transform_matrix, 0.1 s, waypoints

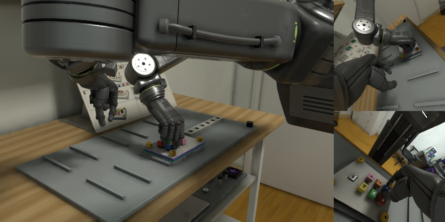R 379 97 52, 0 0 -100, -100 6 0, 8, tips 12 25 104, 13 54 105, 6 37 55, -8 34 49, -18 31 46. L 447 243 139, 0 0 -100, -32 95 0, 11, tips 12 -23 104, 12 -56 105, 6 -36 62, -8 -33 56, -18 -33 50. Base. Camera -41 673 361, 58 -76 -30, -79 -61 3
right matrix: -0.058 -0.998 0.004 0.379 -0.998 0.058 -0.003 0.097 0.003 -0.004 -1.000 0.052; gripper: 0.008; thumb: 0.012 0.025 0.104; index: 0.013 0.054 0.105; middle: 0.006 0.037 0.055; ring: -0.008 0.034 0.049; little: -0.018 0.031 0.046
left matrix: -0.947 -0.322 0.000 0.447 -0.322 0.947 -0.001 0.243 0.000 -0.001 -1.000 0.139; gripper: 0.011; thumb: 0.012 -0.023 0.104; index: 0.012 -0.056 0.105; middle: 0.006 -0.036 0.062; ring: -0.008 -0.033 0.056; little: -0.018 -0.033 0.050
base: 0.000 0.000 0.000

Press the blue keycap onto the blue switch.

right matrix: -0.057 -0.998 0.003 0.379 -0.998 0.057 -0.004 0.097 0.003 -0.003 -1.000 0.078; gripper: 0.009; thumb: 0.013 0.023 0.104; index: 0.013 0.052 0.105; middle: 0.006 0.037 0.058; ring: -0.008 0.034 0.051; little: -0.017 0.031 0.046
left matrix: -0.947 -0.320 -0.001 0.447 -0.320 0.947 -0.004 0.243 0.002 -0.003 -1.000 0.139; gripper: 0.010; thumb: 0.012 -0.022 0.104; index: 0.013 -0.055 0.105; middle: 0.006 -0.036 0.061; little: -0.018 -0.032 0.049
